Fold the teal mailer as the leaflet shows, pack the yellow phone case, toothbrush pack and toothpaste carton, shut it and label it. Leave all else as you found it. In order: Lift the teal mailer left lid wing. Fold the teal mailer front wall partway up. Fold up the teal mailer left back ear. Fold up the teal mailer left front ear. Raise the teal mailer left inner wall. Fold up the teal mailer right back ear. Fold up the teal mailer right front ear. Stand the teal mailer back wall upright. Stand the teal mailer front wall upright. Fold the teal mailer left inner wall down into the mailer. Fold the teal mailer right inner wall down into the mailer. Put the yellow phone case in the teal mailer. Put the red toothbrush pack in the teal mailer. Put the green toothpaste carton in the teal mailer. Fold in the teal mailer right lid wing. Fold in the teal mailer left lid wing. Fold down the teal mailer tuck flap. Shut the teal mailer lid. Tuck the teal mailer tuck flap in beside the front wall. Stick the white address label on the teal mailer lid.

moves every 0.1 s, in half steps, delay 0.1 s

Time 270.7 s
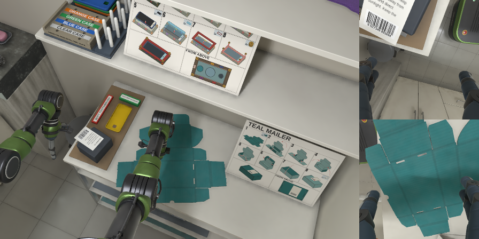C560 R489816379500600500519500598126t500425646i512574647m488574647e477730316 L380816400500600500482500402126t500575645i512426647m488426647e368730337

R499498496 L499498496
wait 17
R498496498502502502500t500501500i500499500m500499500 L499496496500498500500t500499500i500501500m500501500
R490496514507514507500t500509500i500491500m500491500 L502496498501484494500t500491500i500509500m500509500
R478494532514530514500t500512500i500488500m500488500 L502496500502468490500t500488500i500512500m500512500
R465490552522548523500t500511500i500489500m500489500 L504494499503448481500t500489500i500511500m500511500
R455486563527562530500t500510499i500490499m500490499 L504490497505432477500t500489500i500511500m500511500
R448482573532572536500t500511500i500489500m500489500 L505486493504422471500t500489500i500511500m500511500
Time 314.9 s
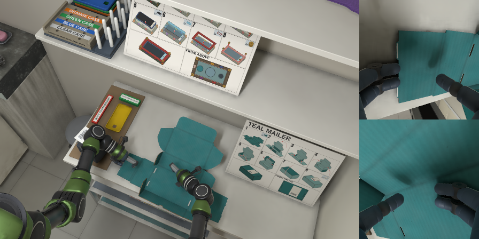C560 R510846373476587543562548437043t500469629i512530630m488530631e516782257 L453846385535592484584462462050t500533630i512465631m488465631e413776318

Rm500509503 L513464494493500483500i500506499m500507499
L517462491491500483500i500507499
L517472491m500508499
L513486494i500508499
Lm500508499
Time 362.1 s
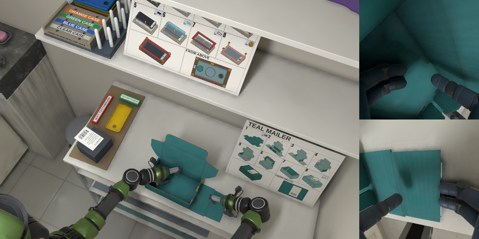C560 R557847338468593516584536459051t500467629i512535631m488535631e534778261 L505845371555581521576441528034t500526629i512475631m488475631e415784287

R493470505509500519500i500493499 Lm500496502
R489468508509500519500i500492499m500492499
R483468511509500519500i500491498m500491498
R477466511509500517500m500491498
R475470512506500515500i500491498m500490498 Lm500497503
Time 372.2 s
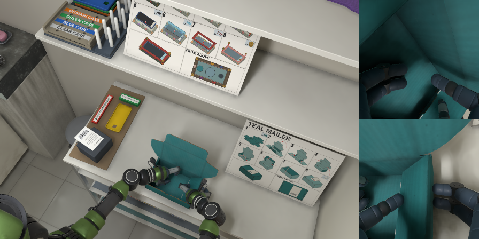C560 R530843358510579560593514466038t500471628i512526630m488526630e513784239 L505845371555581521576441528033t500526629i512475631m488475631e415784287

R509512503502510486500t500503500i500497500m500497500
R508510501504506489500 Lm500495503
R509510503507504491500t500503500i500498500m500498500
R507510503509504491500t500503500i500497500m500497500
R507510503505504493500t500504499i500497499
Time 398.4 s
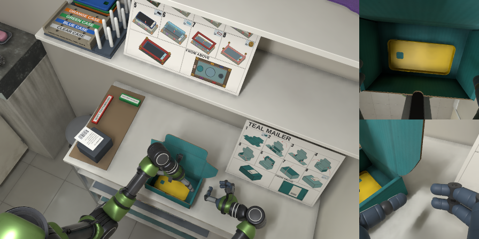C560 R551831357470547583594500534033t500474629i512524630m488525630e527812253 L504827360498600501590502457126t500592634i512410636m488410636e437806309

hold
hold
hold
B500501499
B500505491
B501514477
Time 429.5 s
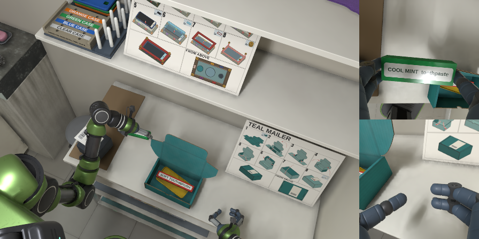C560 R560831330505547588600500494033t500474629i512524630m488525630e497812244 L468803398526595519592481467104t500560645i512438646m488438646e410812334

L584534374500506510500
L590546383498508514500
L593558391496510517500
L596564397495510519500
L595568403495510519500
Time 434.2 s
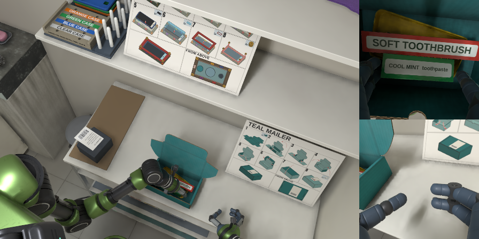C560 R560831330505547588600500494033t500474629i512524630m488525630e497812244 L503842356507599514591500457122t500570645i512431646m488431646e410815319

L498440500
L498416500
L498400500
L498402500
L498428500
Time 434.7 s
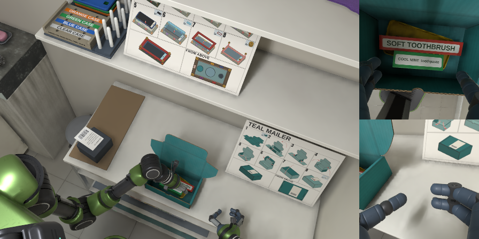C560 R560831330505547588600500494033t500474629i512524630m488525630e497812244 L503826356507599515590500457122t500570645i512431646m488431646e416813322

hold
hold
L498496498
hold
hold
R498494498 L498496500
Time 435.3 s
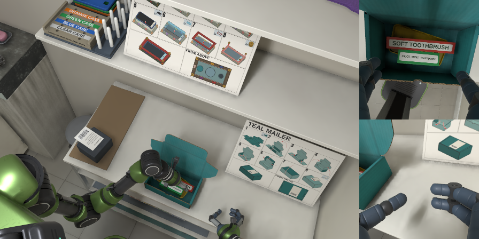C560 R560831330505547588600500494033t500474629i512524630m488525630e497812244 L503821356507599514590500457122t500570645i512431646m488431646e418813323

R498482500e502484502 L498482500e502484502
R498464500e502466502 L498464500e502466502
R498446500e502452502 L498446498e504450501
R498438498e502446502 L498438498e505446503
R498436498e502446502 L498438498e507446503
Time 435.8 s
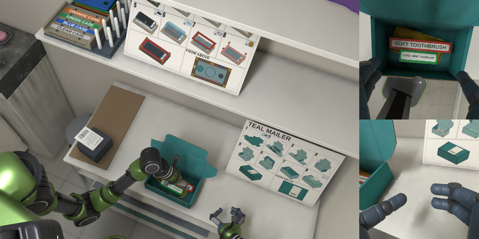C560 R560823330505547588600500494033t500474629i512524630m488525630e497806244 L503813356507599514591500457122t500570645i512431646m488431646e419806323

R498442498e502448502 L498444498e504446501
R498448500e502448502 L498448500e500448502
R498452500e502448500 L498452500e498448500
R498462500e500448500 L498462500e493450497
R498476498
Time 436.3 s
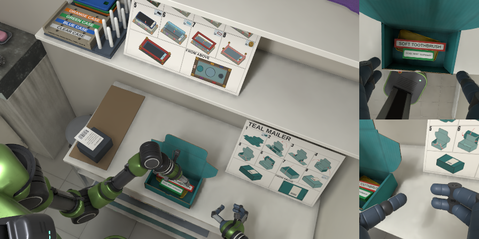C560 R561812330505547588600500494033t500474629i512524630m488525630e497795244 L503802356507599514590500457122t500570645i512431646m488431646e419795323

hold
hold
hold
B499499501
B496495509
B491488524
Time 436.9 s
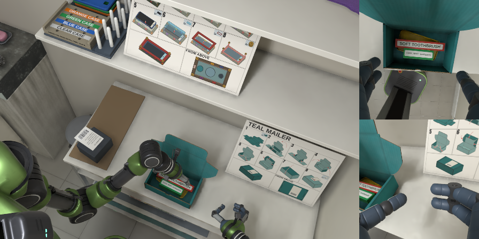C560 R560811330505547588600500495033t500474629i512524630m488525630e497793243 L503802356507599514591500458122t500570645i512431646m488431646e418793322

B485481540
B479474553
B476469561
B474467567
B474466568
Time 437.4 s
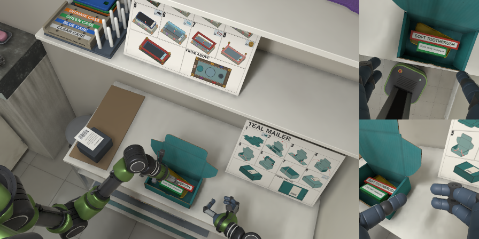C560 R547811337489547588599500513033t500474629i512524630m488525630e502793240 L486801352504599515597500475122t500570645i512431646m488431646e408793301

B475467566
B478471559
B482477549
B487483535
B492491520
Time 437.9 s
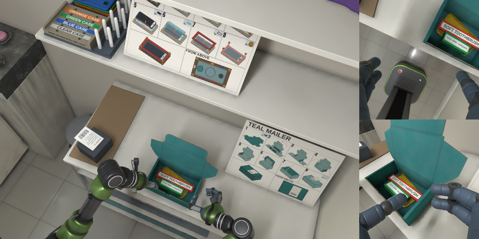C560 R531811343469547583594500535033t500474629i512524630m488525630e507793239 L468801344500599516600500497122t500570645i512431646m488431646e403793279

hold
hold
hold
R498498498
hold
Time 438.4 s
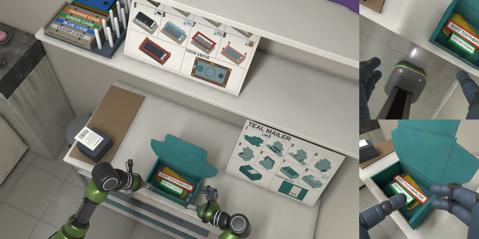C560 R529811344468547582593500537033t500474629i512524630m488525630e507793239 L465802344500599516600500499122t500570645i512431646m488431646e402793278

hold
hold
hold
hold
R508490511t500492502i500508502m500508502 L506496527511516492500t500491500i500508500m500508500
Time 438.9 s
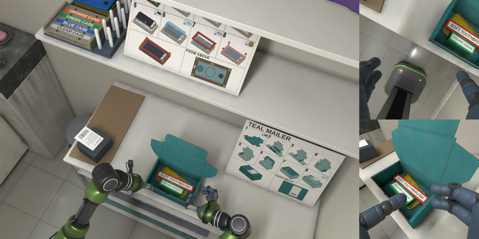C560 R529811343468547582593500536033t500474629i512524630m488525630e507793239 L465802343500599516600500499122t500570645i512431646m488431646e402793278

R520482523i500509502 L515494556522534485500t500486500i500513500m500513500
R534472539i500507501 L524490593533554475500t500487500i500512500m500512500
R542466548498500498500 L530490619542566469500t500487500i500512500m500512500
R547462558 L534488634549574464500t500487500i500513500m500513500
R548460562498500498500m500501500 L535488636553574462500t500487500i500513500m500513500
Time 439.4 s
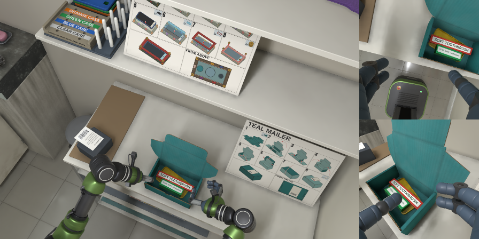C560 R535806350468548582593500537049t500466631i512533632m488532632e514789247 L470800360522592531594489466089t500553645i512447646m488447646e403792285

R548462564498500498500 L534488632553574460500t500494500i500512500m500512500
R546466564498502498500 L534490628553572460500t500495500i500503500m500503500
R542474564500506500500 L533494623551570460500t500496500i500503500m500503500
R536484561502510500500 L531500615549566462500i500502500m500502500
R526496555504512499500 L528504595543554465500t500494500i500506500m500506500
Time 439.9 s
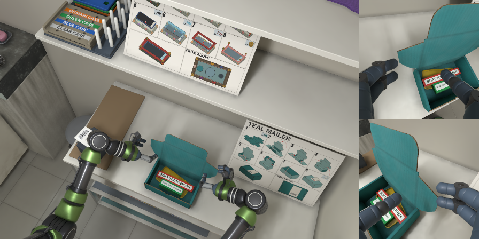C560 R545800365469549582594500535049t500466631i512533632m488533632e524781260 L479798389565566538558489420066t500542645i512459646m488459646e405784305

R519506544504510501500 L523506573536542472500t500498500i500502500m500502500
R510506527 L514504542524526482500
L507500519t500501500
L501498504506504497500
hold
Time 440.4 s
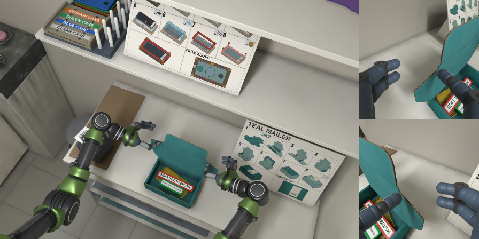C560 R549801372473547584595500530049t500466631i512533632m488533632e526779263 L484799401582547531536499407060t500539645i512461646m488461646e406776317

hold
hold
hold
hold
R498496498 L499498496
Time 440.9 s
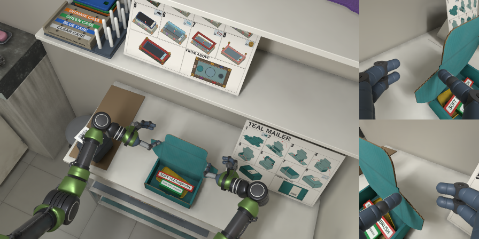C560 R549801372473547584595500530049t500466631i512533632m488533632e526779263 L484799401582547532536500407061t500539645i512461646m488461646e406776317

hold
hold
hold
R494508499t500504499i500496499m500496499 L499508494t500496500i500504500m500504500
R491518497i500495499m500495499 L499518490500498500500t500495500i500505500m500505500
R487528496t500504499 L500528486i500505500m500505500
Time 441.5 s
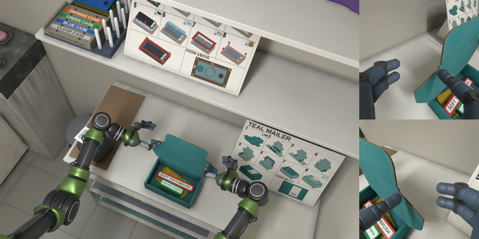C560 R548801372473547584595500530046t500468631i512531631m488531631e526779263 L484800401582547532536500407057t500538645i512463646m488463646e406777316

R485532494t500503499i500494499m500494499 L502532484t500495500i500505500m500505500
R485532494t500506499m500495499 L504534483t500495500i500505500m500505500
R485532494i500495500m500495500 L504532485i500505500m500505500
R487528496t500505500i500495500m500495500 L502528488t500496500i500505500m500505500
R489524496t500505500i500495500m500495500 L502524490t500496500i500505500m500505500
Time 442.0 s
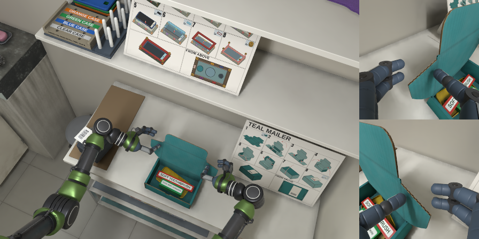C560 R546808372473547584595500530032t500475629i512524631m488524631e524781261 L484807398582547533537500407044t500531645i512470647m488470647e406778313

R491514495t500505500i500495500m500495500 L501516492t500496500i500505500m500505500
Rt500505500i500495500m500495500 L499506492t500496500i500505500m500505500
R495500495t500505500i500495500m500495500 L497500492t500496500i500505500m500505500
R497498494498504498500t500505500i500495500m500495500 Lt500496500i500505500m500505500
R497498494498506498500t500499500i500495500m500495500 L495496493500498500500t500496500i500505500m500505500
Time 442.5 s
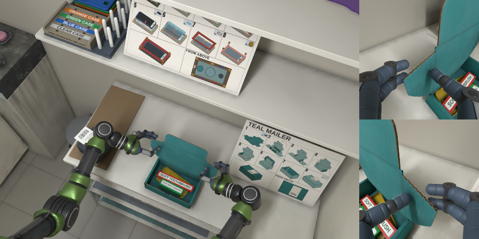C560 R544811371473547584595500530017t500482630i512517631m488516631e523781260 L485810397582547533537500407030t500525645i512477646m488477646e406779312

R495496493498510498500t500498500i500495500m500495500 L495496491500494502500t500496500i500505500m500505500
R495496493498512500500i500495500m500500499 L496496488498488502500t500496500i500505500m500505500
R493496491498512500500i500495500m500501500 L498496486498486502500t500496500i500505500m500505500
R493496491498512498500i500495500 L498496486498484502500t500496500i500505500m500505500
R492496489496514499500i500495500 L496494486499484504500t500496500i500505500m500505500
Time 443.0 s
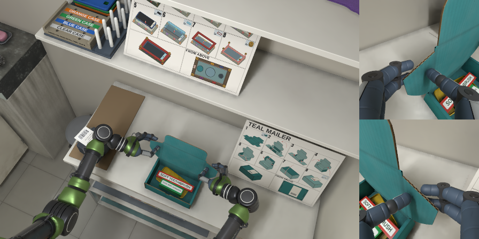C560 R544811370480549585597500523014t500481630i512509631m488514631e519784257 L484809395579549537543500410017t500519645i512484647m488484647e405783307

R493496491496514499500i500500499 L498494486499486504500t500496500i500505500m500505500
R493496493498512500500t500508496i500496497m500494497 L498496488498488502500t500501500i500505500m500500499
R495496495t500515491i500491494m500488494 L499496492i500505500m500499499
Rt500519487i500487492m500485491 L499498494500496500500i500505500
Rt500514491 Li500505500
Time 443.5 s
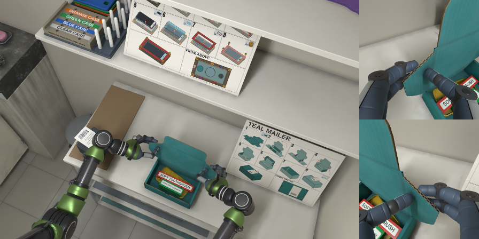C560 R543810369487550585599500515004t500487626i512505629m488511629e516786254 L484809393574551544551500414012t500518645i512491647m488485646e404785302

Rt500512494i500487492m500489494 Lt500490496i500507496m500508497
Rt500510496m500491496 L498498498t500479491i500514492m500517494
Ri500487492m500491497 Lt500472485i500520488m500522490
Rt500511494i500486491 Lt500477488m500518492
Rt500512494m500491496 Lt500478488i500520488
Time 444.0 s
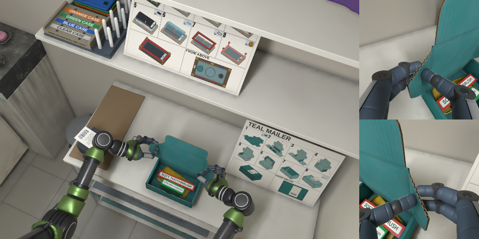C560 R543810369487550585599500515000t500489625i512503629m488506628e516786254 L484809393574551544551500414000t500511642i512496645m488492644e404785302

L496498501500498500500i500520489
R498500498498502498500i500488492m500492496 L496498499t500481490i500516491m500514494
R495502493498508498500t500508497i500490493m500495497 L495500491500492502500t500486494i500512494m500509496
R490502485496514499500t500506498i500491494m500496498 L493500481500488502500t500489496i500510496m500506498
R485502478496520499500t500504500i500492495m500497499 L492502471498484502500t500492497i500508496m500505498
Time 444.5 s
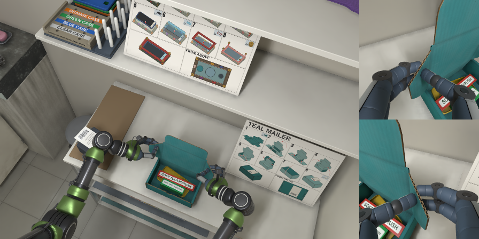C560 R543810368489551585599500513000t500489626i512503630m488506629e515787252 L484809392573551545553500415000t500511642i512496645m488492644e404786300

R482502476496522501500t500503500i500493495m500497498 L491502465498482502500t500494498m500504498
R480502477494524501500t500502500m500497498 L493502465496478503500t500495498i500508496
R479502479494524501500t500501500 L495502466497476505500t500496499i500506497m500504498
R477502481494526501500t500501501 L501502465497472505500t500497500i500505498
R473502484494528499500i500494497 L505504465495468505500
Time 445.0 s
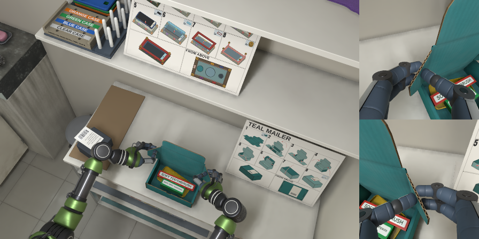C560 R540810363502555584600500497000t500489627i512503629m488508630e507791244 L482809386564554555565500424000t500511643i512497645m488490645e401791289

R471504484494530499500i500495497 L508504462495466505500t500498499
R470504486496530501500t500501500 L511504464495466505500
R470504488498532500500m500498498 L513504466496466503500t500499500m500504499
R468504491498532500500 L515502467498464500500m500503499
R469504493500532500500i500495497m500499499 L517504467500464500500
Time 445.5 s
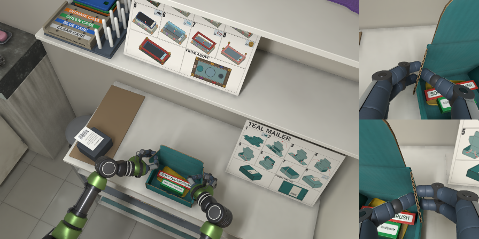C560 R535811360520557579597500475000t500488628i512504629m488506629e500794236 L484810380547558567582500442000t500511643i512495645m488492645e400793278

R469504493502530500500i500495498 L520504469502466500500m500501499
R471510484510520497500t500501500 L511510466509478495500
R474518476517508493500 L499518464517492491500t500499499
R477524469523498490500 L488526463523502489500
R479528465525494488500t500501499i500492496 L484530464525506488500
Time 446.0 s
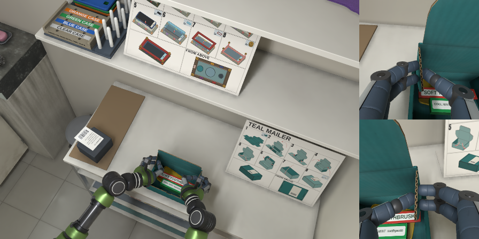C560 R531813357534552578592500460001t500488629i512506631m488506629e494795226 L485812374536552577591500457001t500511644i512493646m488493644e395795269

R483532466526492488500 L483534466526508486500
R485534468528492488500 L483538468528508486500
R486536472530492487500i500491495 L484540472528508486500
R488538474528492488500 L484542474528508486500
R490540475529492490500i500492495 L485544478526508486500i500510496m500501500
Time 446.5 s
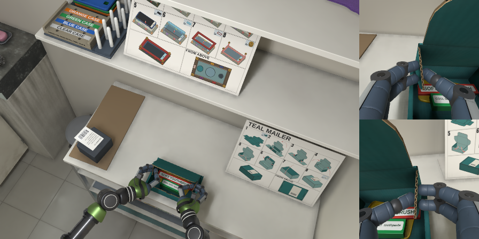C560 R528819351533532589594500465001t500487629i512506631m488506629e490795216 L482818367545532583588499453002t500512644i512493646m488493644e388795260

R490538477525492490500i500492495 L485542480525508488500
R494528485519494493500i500492495 L490530487517504491500
hold
Lt500497499
Li500508497
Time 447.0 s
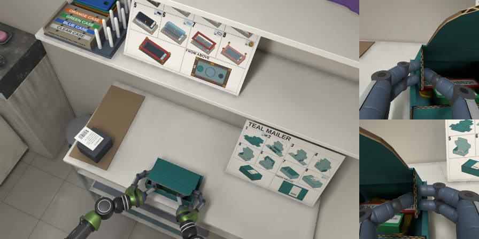C560 R528825348531517594595500469001t500487629i512505630m488506629e489795215 L480824365549518585587500450001t500512644i512494646m488494644e387795258

hold
Ri500493496
R496498499t500501500i500496498
R496496499t500500501i500499500
R493496491496496501500t500498500i500501500m500502500 Li500509496
R491494479488490504500t500497500i500503500m500503500
R491496467483484507500t500495499i500504499m500504500
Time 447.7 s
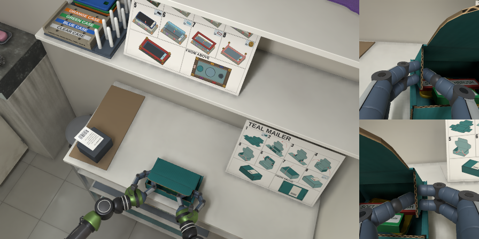C560 R527824347529519594595500470003t500486629i512507631m488507629e489795214 L480824365549518585587500450000t500512644i512494646m488494644e387795258

R490496459479482507500t500492500i500511499m500510501 Lm500501500
R506496461477474511500t500485500i500517499m500517501
R533494467474464516500t500490500i500518500m500517501 Li500507497
R554494472470456517500t500494500i500511501m500511501
R557498473467452509500i500504501
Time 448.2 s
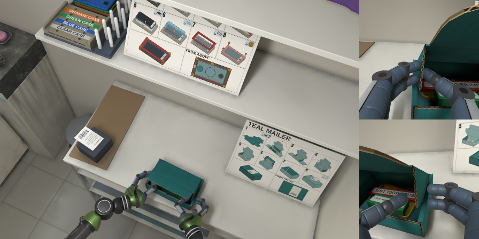C560 R528824340509535593599505488035t500473629i512525630m488524630e490795219 L480824365549518585587500450000t500512644i512495646m488494644e387795258

R526506474466456487500
R480516475465462455500
R435520473469466428500
R408512469475466415500 Lm500502500
R395492463480464410500
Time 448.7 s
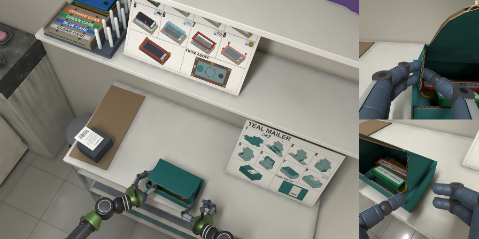C560 R527827334496558582596481519037t500472629i512527631m488527630e493795222 L480824365549518585587500450000t500512644i512495646m488494644e387795258

R392466458484462409500
R402440464488466409500 Lt500496499
R421418484495474412500
R443408511502480419500
R464408540505486424500 Lm500502499
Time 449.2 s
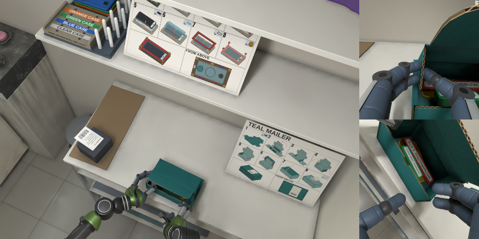C560 R507818328518561577558430542037t500472629i512527631m488527630e491795211 L480824365549518585587500450000t500512644i512496646m488495644e387795258

R480422558503488437500
R493444564498490450500
R502468556497492464500
R506488542497494478500
R508502529
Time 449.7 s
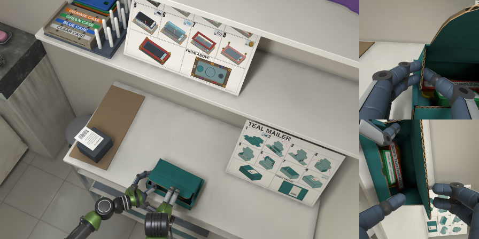C560 R504805340534550580522414545037t500472629i512527631m488527630e492795225 L480824365549518585587500450000t500512644i512496646m488495644e387795258

R509510521
R509514519
R507514517
R504512514
hold
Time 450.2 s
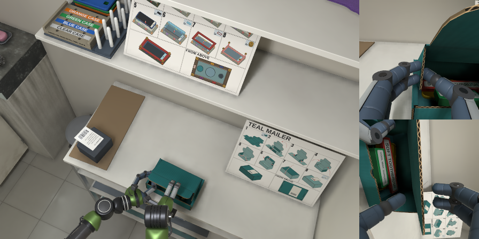C560 R506807345534550580519413546037t500472629i512527631m488527630e492795228 L480824365549518585587500450000t500512644i512496646m488495644e387795258

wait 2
Lt500496499i500506498m500503498
hold
R500500498 Lt500497499i500505498m500502499
R499502492500504500500 L500498498t500499500i500501499m500501500
R498506484500506500500 L497496496500502500500t500501500i500499500m500499501
R495510481500510500500 L490494485494510503500t500502500i500498500m500497501
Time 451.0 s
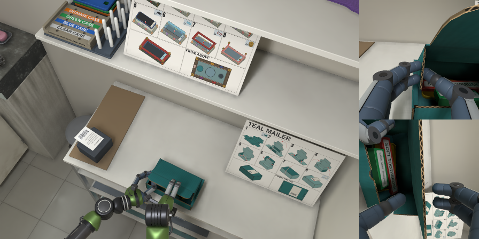C560 R506808345535550579520413546037t500472629i512527631m488527630e492795228 L480824365549518585587500450000t500512645i512495646m488495644e387795258

R495510479500510500500 L480492475487516506500t500503500i500497500m500496500
R496506484 L475490465481522509500t500504500i500496500m500495500
L469490468479524511500t500513500i500483500m500485501
L460492490475530510500t500513501i500482501m500484502
R499504496 L450492516471536508500t500509500i500485500
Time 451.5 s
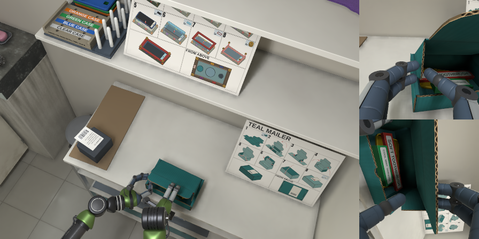C560 R505809342539550577522413545038t500472629i512527631m488527631e492795226 L476823359559529575579498439019t500522645i512485646m488485645e386795255

R494524485498500500500i500500499 L441490537467542507500t500503500m500493501
R486546472496500503500 L444488547467544507500i500497500
R480562461496500503500i500499499m500499500 L485484561484528500500m500498500
R480568459496500503500 L537482573501512494500
R482574460496500503500 L589488578511504492500
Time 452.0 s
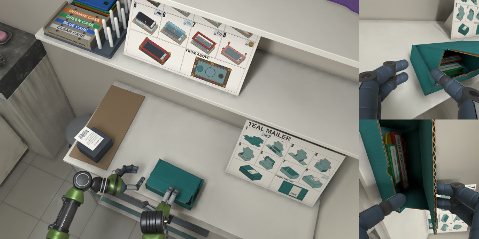C560 R503817338538552576523415546038t500472629i512528630m488528631e493795219 L468822368575543551561487422035t500527645i512474647m488475647e393795272

R485576466494500503500 L616494573516504496500
R488576472494500503500 L631500563516504500500
R488572475494500503500 L639506550520502497500
R491550483i500498500m500498500 L643512537523500492500
L643518525529498490500
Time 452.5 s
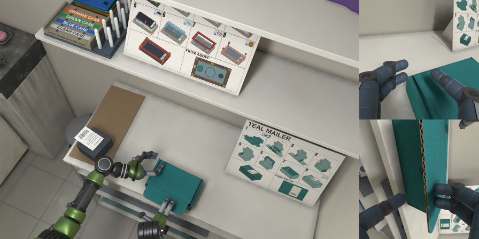C560 R500833332538555574525417549038t500472629i512528630m488528631e494795213 L493821382577534553558494419036t500527645i512474647m488474646e404790291

L637528512527496492500
L626536501522496497500
R500500498 L594544492514496502500
L561546487509496503500
L530534487510496500500
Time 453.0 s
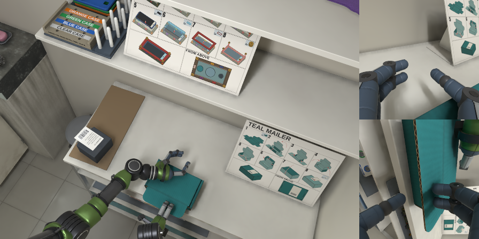C560 R500835331537556574525417550037t500472629i512527630m488527631e494795212 L519828385577523559560505420036t500527645i512474647m488474646e419782301

Rm500499499 L511518490514498496500
Ri500499500 L501506494513500494500
L497502496508500497500t500500501
Ri500501500m500501500 L497504496
hold
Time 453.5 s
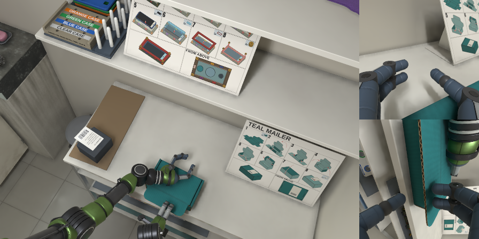C560 R500835330537556574525417550037t500472629i512526630m488526630e494795212 L522831384577518562561509421035t500527645i512474647m488474646e421780302

hold
hold
R499512494 L497502496504500497500
R499526490502498500500 L497502496506500497500
R499540490504498499500
R499546494506500497500
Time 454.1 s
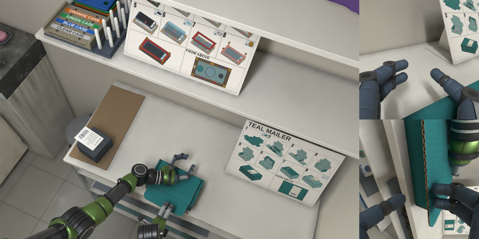C560 R500838330537555575525417549038t500472629i512527630m488527630e494795211 L522831384577517561561509421035t500527646i512474647m488474646e421780302

R500546500509500495500 Lt500500499
R500546500513500492500i500498500m500498500
R500542498515500492500i500496500
R499538494513500494500m500496500
R499536496513500494500i500495499m500495500
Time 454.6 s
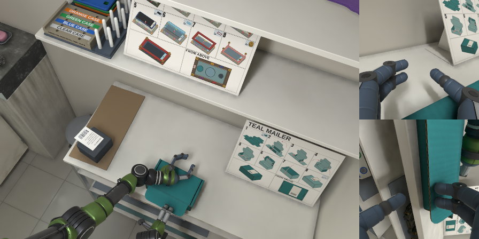C560 R500846330540547579521412542040t500472629i512530631m488529631e495794208 L522831384577516562561510421035t500526645i512474647m488474646e421780303

R499534496509500495500i500495499
R500526498506500497500i500495499 Lt500501501
R500510502m500498500 L497504496500500500500
R503496506 L498506498490498503500t500501501
R505486509i500501500m500500501 L498510498479498509500
